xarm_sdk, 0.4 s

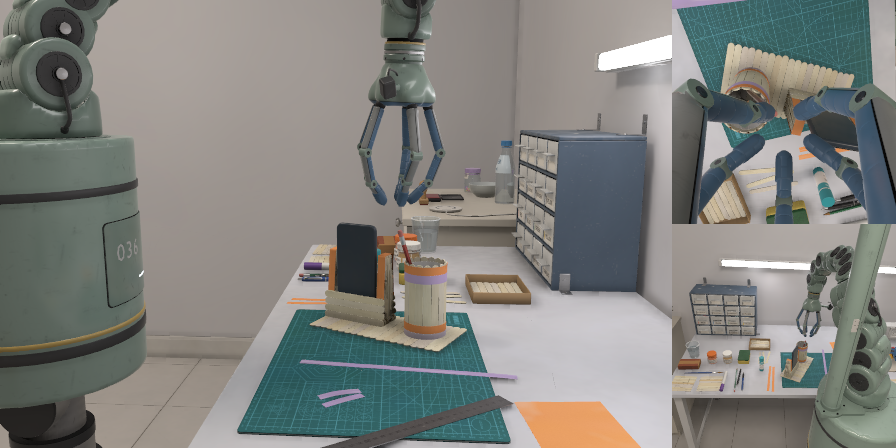R 519 98 225, -5 5 -100, -39 92 6, 33, tips 0 -23 191, 22 -7 192, 14 19 191, -13 18 191, -22 -7 191. Camera 520 -883 356, -9 98 -17, 100 9 -1
arm.set_servo_cartesian([519.4, 98.1, 224.9, 176.4, -1.9, -157.0])
arm.set_gripper_position(155)
arm.move_thumb(0.0, -22.7, 191.1)
arm.move_index(22.2, -7.2, 191.8)
arm.move_middle(13.7, 18.9, 191.3)
arm.move_ring(-13.2, 18.2, 191.4)
arm.move_little(-21.9, -7.1, 190.9)

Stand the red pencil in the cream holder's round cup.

arm.set_servo_cartesian([483.7, 90.9, 249.0, 175.9, -2.5, -157.0])
arm.move_thumb(0.0, -22.8, 191.1)
arm.move_index(22.2, -7.3, 191.8)
arm.move_middle(13.9, 19.5, 190.9)
arm.move_ring(-13.1, 18.4, 191.4)
arm.move_little(-22.0, -7.2, 190.8)
